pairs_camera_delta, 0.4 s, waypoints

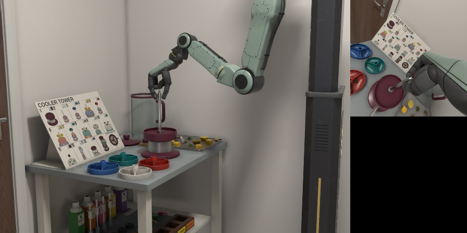R -68 -92 2142, 1 98 18, -95 -4 30, 7, tips 19 37 148, 21 75 150, 8 52 86, -13 49 78. Camera 548, -1 -98 -17

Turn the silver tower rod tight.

rotation rx=-0.7 ry=-36.0 rz=-6.3 grip=+1 thumb thumb_x=+0 thumb_y=+0 thumb_z=+0 index index_x=+0 index_y=+0 index_z=+0 middle middle_x=+0 middle_y=+0 middle_z=+3 ring ring_x=+0 ring_y=+0 ring_z=+1
